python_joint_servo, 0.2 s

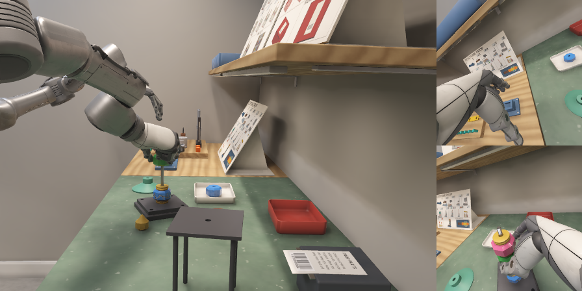R joints 121 81 -111 123 -115 33 -58, 585 -140 151, 22 67 -71, 95 -31 0, 27, tips 13 18 134, 16 76 135, 7 47 72, -10 44 64. L joints 83 75 -49 124 78 -91 68, 603 249 216, 0 0 -100, -100 -1 0, 104, tips 9 10 133, 25 -112 135, 6 -113 135, -11 -113 131. Torso joints 523. Base. Camera 352 -1077 360, 38 91 -18, 93 -38 3
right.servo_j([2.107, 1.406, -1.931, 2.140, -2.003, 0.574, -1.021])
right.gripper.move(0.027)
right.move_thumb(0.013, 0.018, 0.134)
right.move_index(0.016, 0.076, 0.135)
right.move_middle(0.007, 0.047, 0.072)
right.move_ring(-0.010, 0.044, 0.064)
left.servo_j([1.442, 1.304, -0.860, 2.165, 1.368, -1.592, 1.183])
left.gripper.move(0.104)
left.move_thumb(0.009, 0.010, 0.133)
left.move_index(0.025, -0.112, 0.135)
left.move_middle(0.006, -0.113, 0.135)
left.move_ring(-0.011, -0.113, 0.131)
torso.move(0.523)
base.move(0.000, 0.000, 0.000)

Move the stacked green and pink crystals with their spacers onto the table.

right.servo_j([2.189, 1.433, -1.939, 2.085, -1.789, 0.582, -1.211])
right.gripper.move(0.012)
right.move_thumb(0.014, 0.034, 0.132)
right.move_index(0.018, 0.061, 0.132)
right.move_middle(0.007, 0.047, 0.069)
right.move_ring(-0.010, 0.045, 0.061)
